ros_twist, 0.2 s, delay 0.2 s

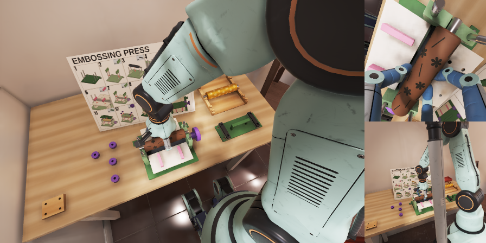R 297 152 86, 0 1 -100, 100 0 0, 32, tips 0 -31 147, 15 14 144, -15 14 143. Base. Head -22 60. Camera 39 185 642, 46 -19 -87, -37 -93 0

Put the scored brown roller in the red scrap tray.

twist: {linear: {x: 0.000, y: 0.000, z: 0.119}, angular: {x: 0.00, y: 0.00, z: 0.00}}
gripper: {position: 0.017}
thumb: {thumb_x: 0.000, thumb_y: 0.000, thumb_z: 0.000}
index: {index_x: 0.000, index_y: 0.000, index_z: 0.000}
middle: {middle_x: 0.000, middle_y: 0.000, middle_z: 0.000}
cmd_vel: {linear: {x: 0.000, y: 0.000}, angular: {z: 0.00}}
head: {pan: 0.00, tilt: 0.00}
